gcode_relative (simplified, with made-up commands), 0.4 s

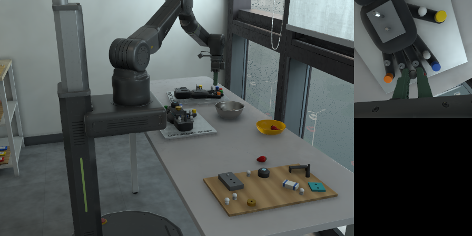R 595 453 85, 0 -1 -100, 46 89 -1, 12. Base. Camera -165 -1411 637, 26 90 -35, 96 -28 0

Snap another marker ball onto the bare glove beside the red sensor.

G91 G1 X0.3 Y4.5 Z-4.7 A0.0 B0.0 C0.0 S0.0
